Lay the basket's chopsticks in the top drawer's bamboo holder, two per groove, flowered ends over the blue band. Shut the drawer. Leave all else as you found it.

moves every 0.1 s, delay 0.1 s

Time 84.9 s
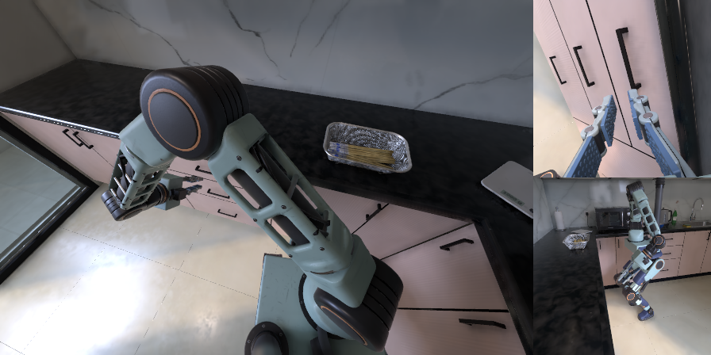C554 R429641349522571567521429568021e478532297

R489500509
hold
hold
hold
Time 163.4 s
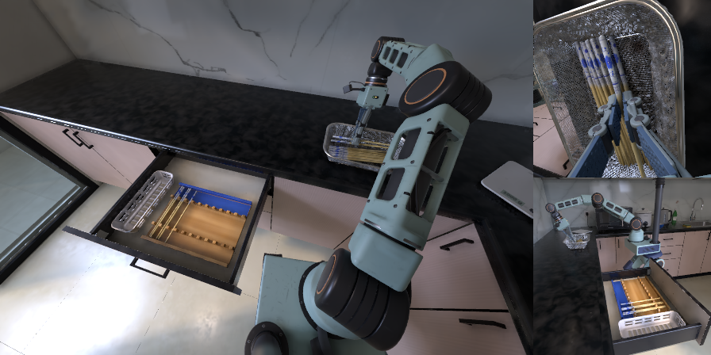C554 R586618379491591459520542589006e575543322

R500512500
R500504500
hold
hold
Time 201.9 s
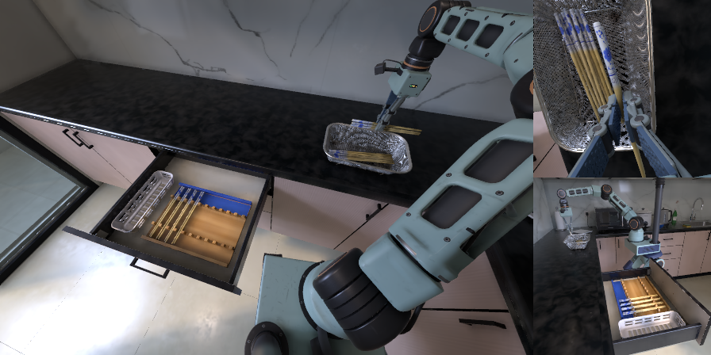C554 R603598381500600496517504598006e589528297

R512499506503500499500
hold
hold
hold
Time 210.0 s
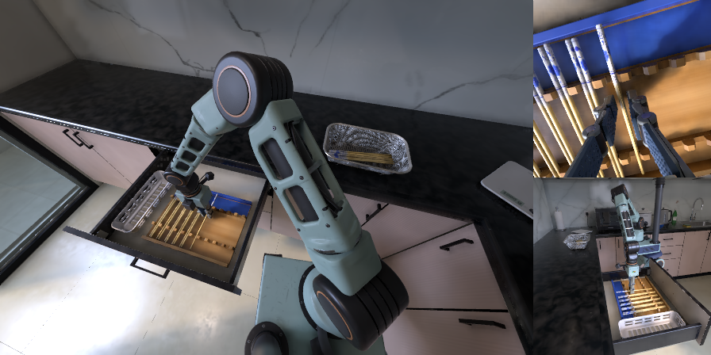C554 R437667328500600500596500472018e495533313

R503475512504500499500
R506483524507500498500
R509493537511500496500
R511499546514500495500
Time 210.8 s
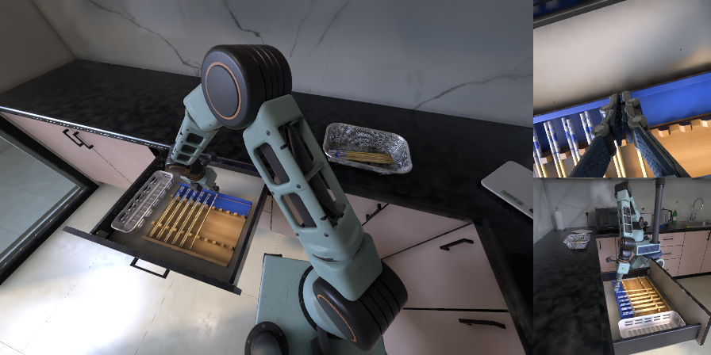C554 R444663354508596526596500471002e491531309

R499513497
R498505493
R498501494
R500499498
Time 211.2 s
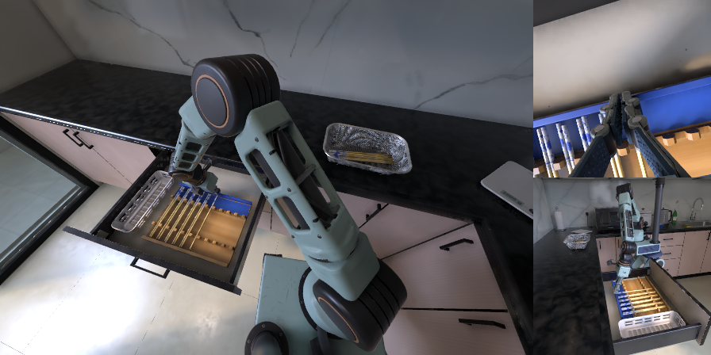C554 R443666352508596528596500472002e489532308

R500493501
R500487502
R501484502
R501486501
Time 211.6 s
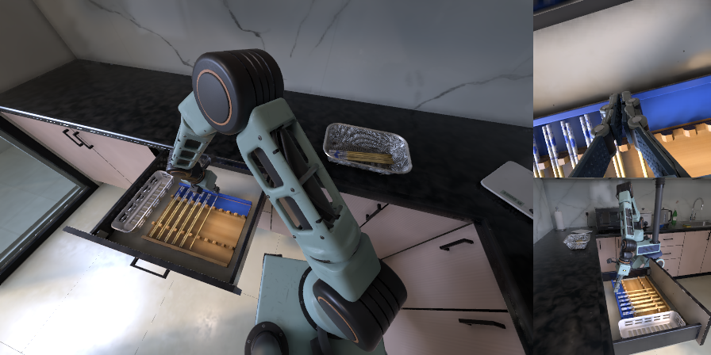C554 R444661353508596528596500471002e491530307

R500492501
hold
hold
hold
R499487497
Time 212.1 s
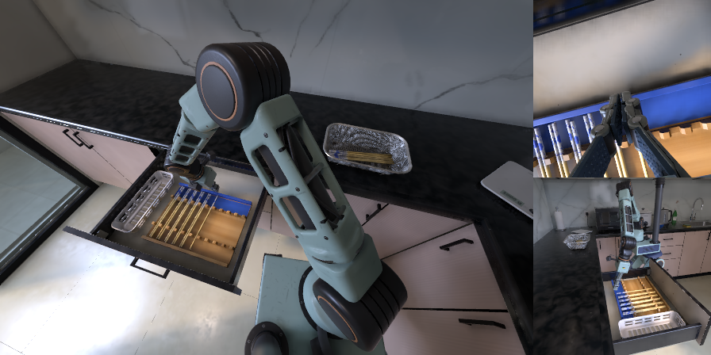C554 R444659353508596528596500472002e492529307

R500473494500499500530
R508459496499494500500
R517452501497489499500
R524447505497486498500
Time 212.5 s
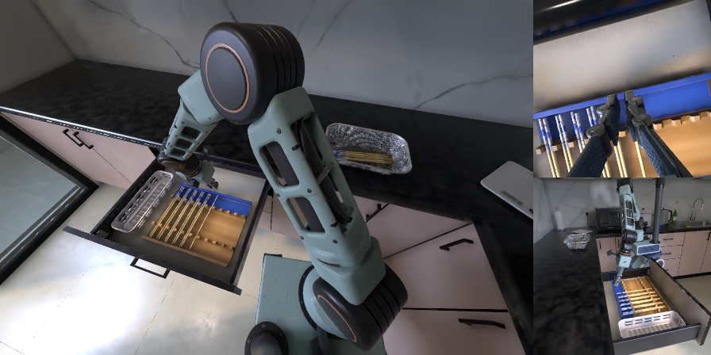C554 R446646351507596527597500477022e501519302

R527446506497484498500
R534451509496482498500
R542457513496481497500
R548466515497480497500
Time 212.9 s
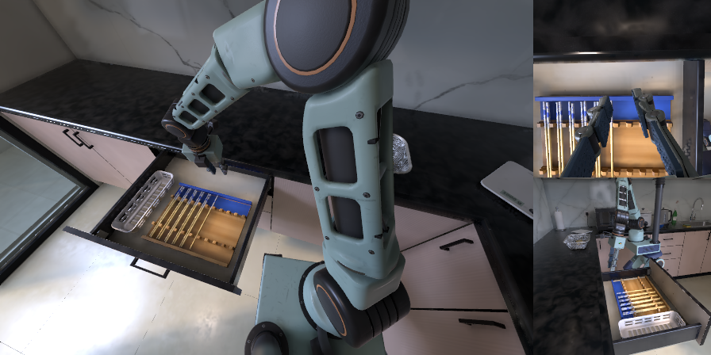C554 R459624355503597524600496502032e520508294

R551472517497480497500
R555479519497480496500
R558484520497480496500
R559487517497480496500e525496491
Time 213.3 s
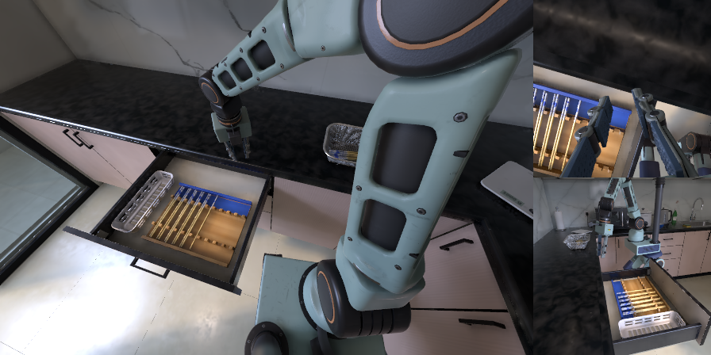C554 R482613362501598521594492532032e532503287

R559488515498480496500e523497490
R559489512499480496500
R561488509499479495500
R562488505499479495500
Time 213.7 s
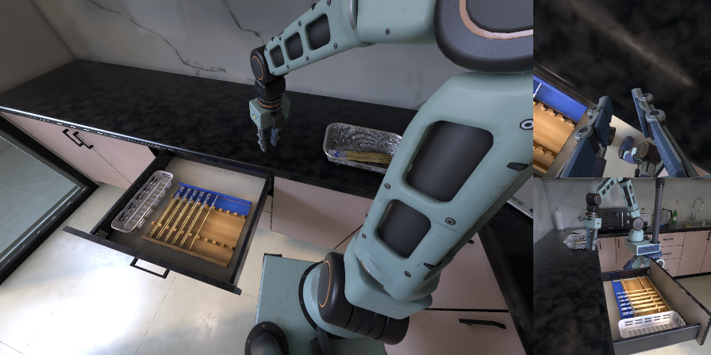C554 R508607367500598518580489558032e541501281

R562488503500478495500
R561489499500478495500
R561489496500478494500
R560489494500479495500
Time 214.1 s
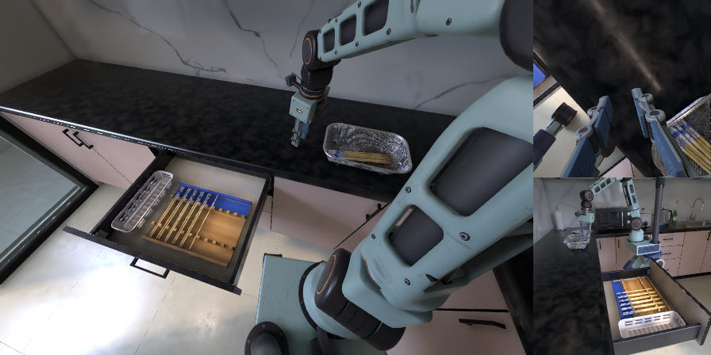C554 R535602368501598517557485581032e544500274

R561490493500479495500
R560494493501481495500
R556500493501484496500
R552505493500488497500
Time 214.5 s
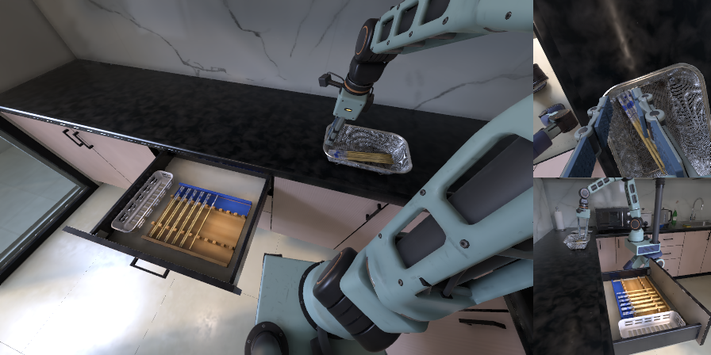C554 R561599364502598519530482594032e547499270

R548509494500491497500
R545513495501493497500
R543516495501494498500
R535514496500496499500
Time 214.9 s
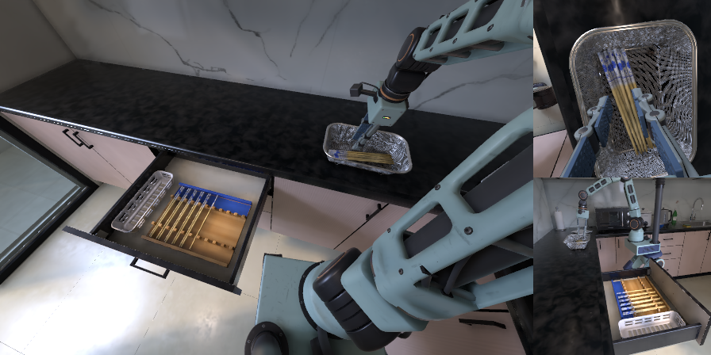C554 R582603361503598519517480597032e554501272

R524510496500498499500
R512505498
hold
R500500500
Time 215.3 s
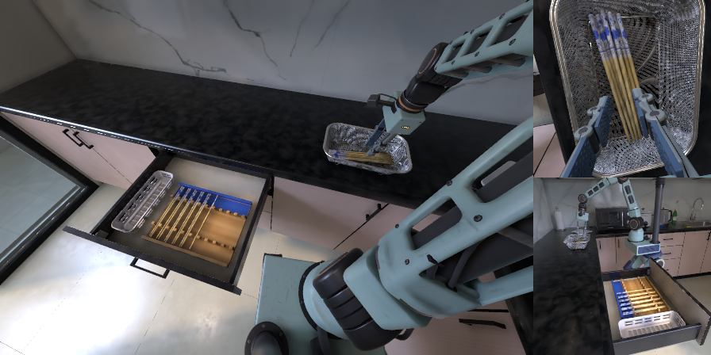C554 R590607360503598520514480597032e558502273

hold
R499501499501500500482
R493509495509500499500
R489517491516500498500
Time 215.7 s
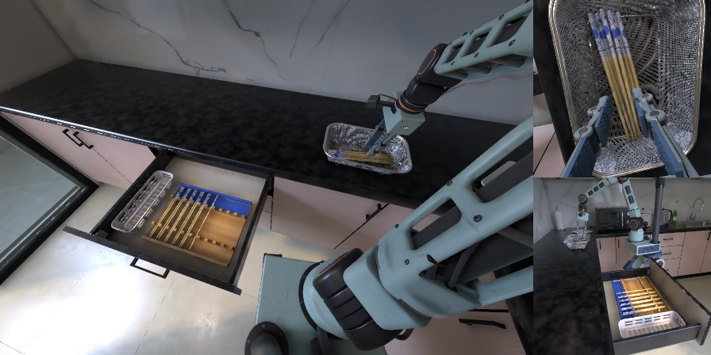C554 R590608360503598522513478597030e555501271

R490520491514500497500
R495520497509500498500
R498519502505500500500
R500515504
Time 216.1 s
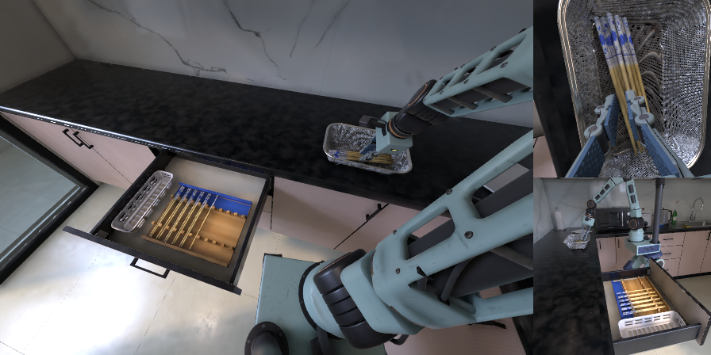C554 R586616357506592539512461591014e553499267

R501512505
R500510504
R500505502
R500502501500500500486
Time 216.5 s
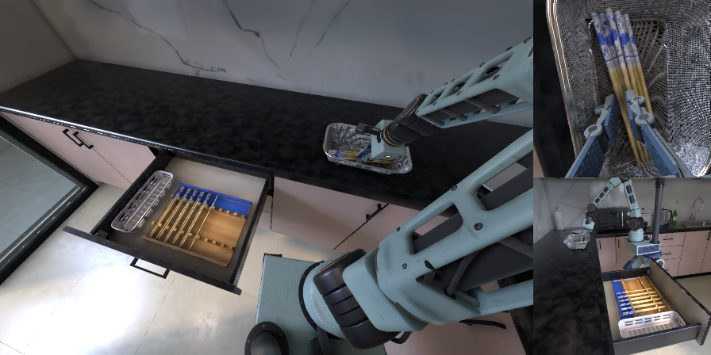C554 R587621359506592540512460591014e556501270

R500500500
hold
hold
hold
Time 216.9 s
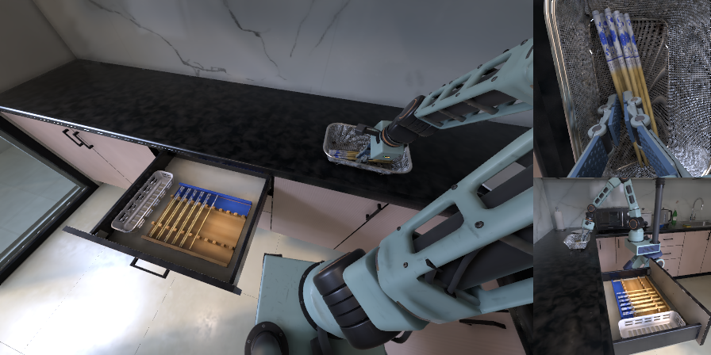C554 R587622359506592540512460591006e557501270

hold
R500498500
R500488498
R500477496
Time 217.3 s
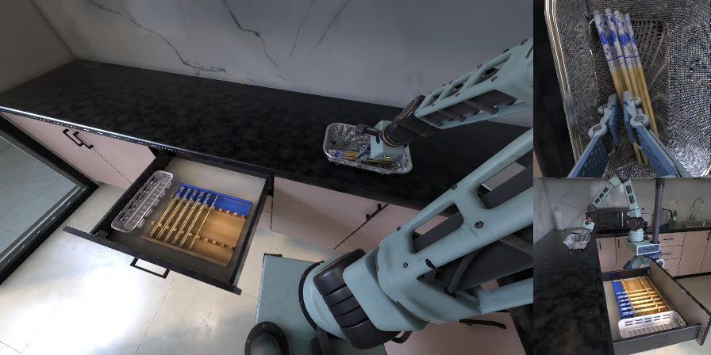C554 R586621359506592540512460591006e555500269

R501469495499500500500
R503467499497500500500
R509470510493500501500
R517475521489500502500e530508518
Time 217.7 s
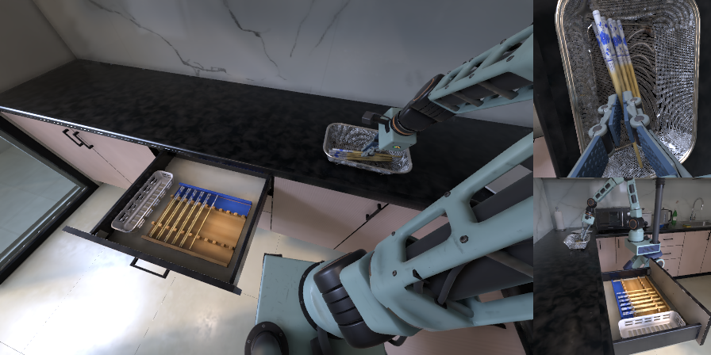C554 R588607358506593537512463592006e550499266

R525484530485500502500
R528489535484500502500
R528493537484500502500
R527494535485500502500
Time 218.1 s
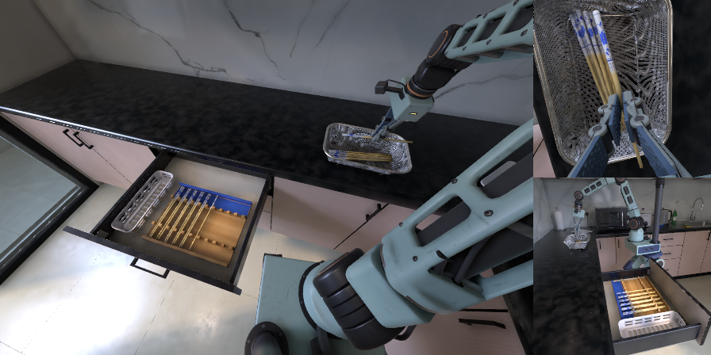C554 R600600373502599512514488598006e570509284

R520495527488500501500
R513497519492500500500
R506498510
R502500503499500500500
